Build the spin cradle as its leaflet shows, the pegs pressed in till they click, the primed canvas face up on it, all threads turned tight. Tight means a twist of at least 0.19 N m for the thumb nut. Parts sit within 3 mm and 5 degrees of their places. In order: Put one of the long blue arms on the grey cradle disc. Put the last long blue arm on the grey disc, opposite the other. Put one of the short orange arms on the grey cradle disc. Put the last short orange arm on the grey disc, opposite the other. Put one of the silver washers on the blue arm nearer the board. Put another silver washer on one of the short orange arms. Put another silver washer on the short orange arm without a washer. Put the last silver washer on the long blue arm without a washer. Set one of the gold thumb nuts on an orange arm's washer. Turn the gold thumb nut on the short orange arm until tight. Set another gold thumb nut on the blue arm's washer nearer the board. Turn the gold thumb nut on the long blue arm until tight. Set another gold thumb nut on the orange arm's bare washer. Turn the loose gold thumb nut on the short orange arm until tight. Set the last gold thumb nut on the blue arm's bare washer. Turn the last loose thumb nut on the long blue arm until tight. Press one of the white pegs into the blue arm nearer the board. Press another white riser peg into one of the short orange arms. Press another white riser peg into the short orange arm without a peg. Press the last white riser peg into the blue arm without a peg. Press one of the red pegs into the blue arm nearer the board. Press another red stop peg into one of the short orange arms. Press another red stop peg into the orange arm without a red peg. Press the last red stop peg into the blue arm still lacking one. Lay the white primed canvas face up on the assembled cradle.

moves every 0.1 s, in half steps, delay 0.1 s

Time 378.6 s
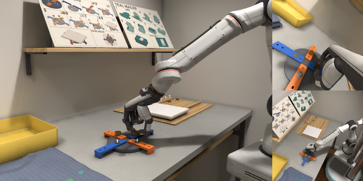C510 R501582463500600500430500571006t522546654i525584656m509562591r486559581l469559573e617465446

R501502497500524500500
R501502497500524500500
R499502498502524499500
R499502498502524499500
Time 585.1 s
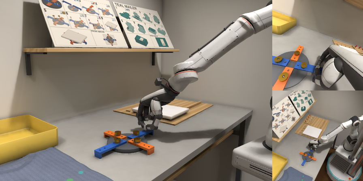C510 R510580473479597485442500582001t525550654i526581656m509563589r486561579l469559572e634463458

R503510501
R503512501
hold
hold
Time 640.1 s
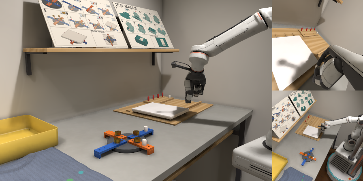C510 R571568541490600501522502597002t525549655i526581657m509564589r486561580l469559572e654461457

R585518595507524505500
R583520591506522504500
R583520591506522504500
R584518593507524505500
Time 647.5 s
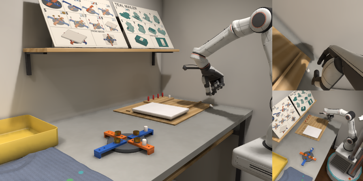C510 R621570593523595480566500575013t524542654i525591657m509562606r486557593l470555585e634470492

R511528490
R509514491
R505504496
hold
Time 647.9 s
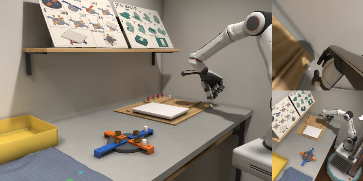C510 R622574591526594478566500575013t524542654i525591657m509562606r486557593l470555585e633471493

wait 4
R498502501495498494500
R496508502487496486500
R494514505480492476500
R494518505476490469500
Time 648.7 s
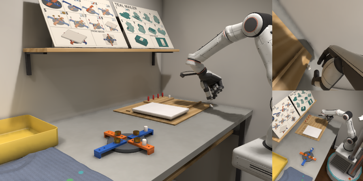C510 R622575591530592474565500576013t524542654i525591657m509562606r486557593l470555585e631473496

R492522506476488467500
R493524503476488469500
R495526503483492477500
R498528501490496485500
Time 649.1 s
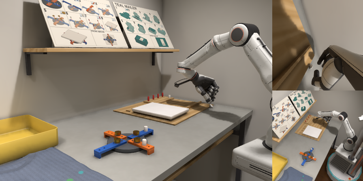C510 R621579592554574461558501582013t524542654i525591657m509562606r486557593l470555585e620485509

R502526499
R502520499
R502510499
hold
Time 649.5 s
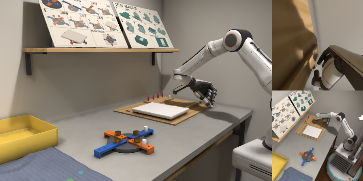C510 R621584592558571460557500582013t524542654i525591657m509562606r486557594l470555585e618487511

hold
hold
R501500497
R499504498
R500508500500498500500
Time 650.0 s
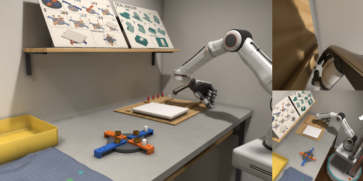C510 R621585592558571460557500582013t524542654i525591657m509562606r486557594l470555585e618488511

R502508499
R502506499
hold
R502498499
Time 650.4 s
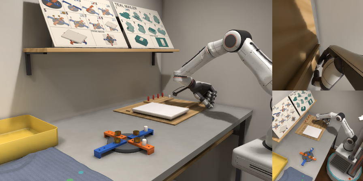C510 R621586592558571460556500583013t524542654i525591656m509562606r486557594l470555585e617488512

hold
Ri499500500
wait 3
Rt500504500i500496500
Rt500505500i500495500
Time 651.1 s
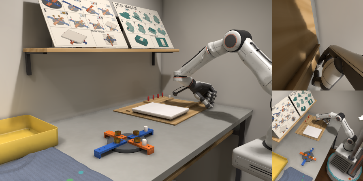C510 R621586592558571460556500583013t524542654i525590656m509562606r486557594l470555585e617488512

hold
Rt501503501i501495500
R499498498i501495500
Rt500502500i501494500
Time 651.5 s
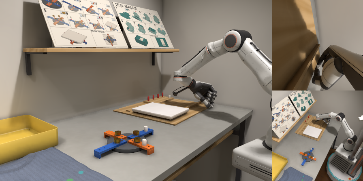C510 R622586592558571460556500583006t524547655i525586657m509562606r486557594l470555585e618488512

Rt500503499i501494499
Rt500500499i500498499
Rt501510495i502489494m500500497r500500498l500500498
Rt503519490i504480488m500499495r500500496l501500496
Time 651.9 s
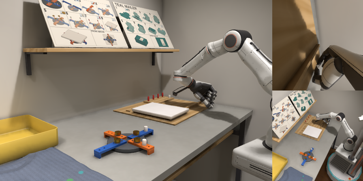C510 R621586592558571460556500583003t524549655i526583658m509562606r486557594l470555585e617488512

Rt503525487i505476485r500500496
Rm500500495r500500496l501501496
Rt504526487i505477486m500500495r500500496l501501496
Rm500500496r500501496
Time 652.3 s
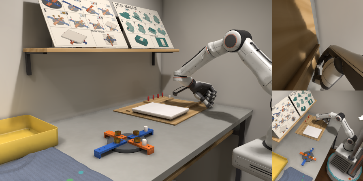C510 R621586592558571460556500583000t524550654i526581656m509562599r486557588l470556580e617488512

Rm500500496r500501496l500501497
R501496497t504525486m500500496r500501496l500501497
R501482497m500500496r500501496l500501497
R496462495500498500500t504523488i505479488m500501496r500501496l500501497
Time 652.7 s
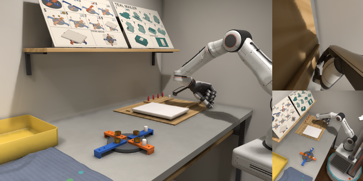C510 R621586592558571460556500583000t524551654i526581656m509562594r486558584l470557576e617488511

R483440484502490504500t503519490i503482490m500501496r499501496l500501497
R465432464503480507500t503514493i503486493m500501496r499501497l500501497
R437442437505466511500t503513494i501487494m500501497r499502498l500501498
R416462418507454514500t504516493i498485492m500502499
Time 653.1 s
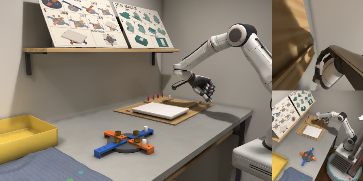C510 R615573587560574469546500589000t523551654i529581657m509563588r486559579l469559571e621477498

R410472410506450517500t504519491i502482490m500501501r500502500
R409476408503450521500t504521489i504480489l500500501
R411476412501450521500t504524487i504478487
R414476413499450521500t505525486i504477486l501500501
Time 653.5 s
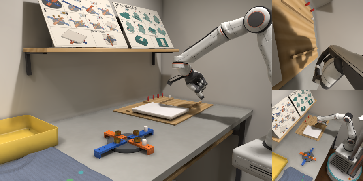C510 R597568571558581492514499599001t524550654i527581657m509564588r486561578l468560571e628467480

R414478413494450520500
R412480413492450521500
R412480413491450522500
R412484413491450522500
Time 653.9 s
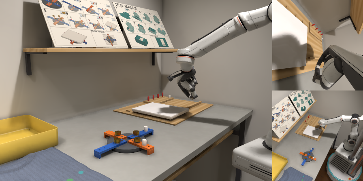C510 R574563551544589514470500595001t524551654i526581656m509564588r486561579l469560572e643462463

R410488414488448521500
R412490418484448519500
R410492419484448519500
R410496419484448517500
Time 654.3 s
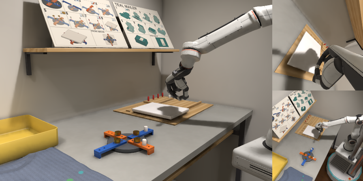C510 R553561533525595521435501576001t524551654i526581656m509564588r486561579l469560572e651461459

R411498421481448516500
R410500423480450514500
R415502430480452514500
R422506435481456511500
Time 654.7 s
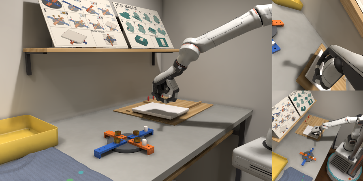C510 R535561517511598517413502549001t524551654i526581656m509564588r486561579l469560572e649461459

R421506438480458509500
R421510438479456508500
R421512436478456506500
R415514434478454504500
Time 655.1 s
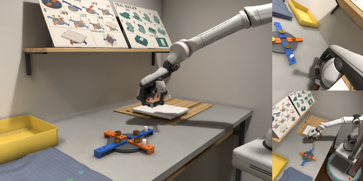C510 R515564500503600506401502513001t524551654i526581656m509564588r486561579l469560572e635463464

R411516430478452504500
R405516426477450502500
R405516426478450500500
R411516430479454497500
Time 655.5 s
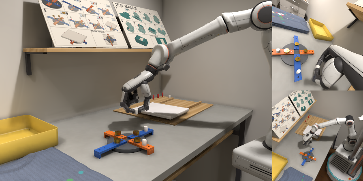C510 R495567483504600492403502476001t524551654i526581656m509564588r486561579l469560572e613471471

R418518435480456496500
R429526443483462497500
R441538455486470498500
R465540473490482498500
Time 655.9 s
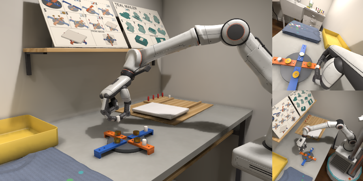C510 R478572469513598484416502447001t524551654i526581656m509564588r486561579l469560572e590488475

R487536491494494501500
R498520501
hold
Rt505522488i504480489
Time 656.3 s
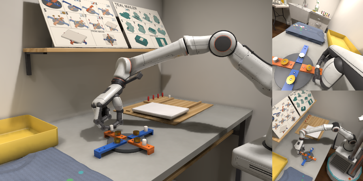C510 R475579466514597482419501442001t524551654i526581656m509564588r486561579l469560572e587492476

Rt505518490i503484491m500501498r499501498l500501499
Rt504514493i502488494l500501498
Rt503512494i502490496l500500499
Rm500499501r500500501l501499501
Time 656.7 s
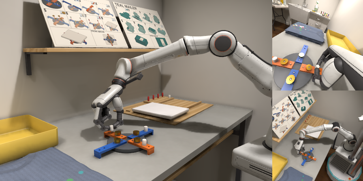C510 R474579466514597481418500442002t526550654i526581656m509565587r485562577l468561570e587492476

hold
hold
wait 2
R504498500
hold
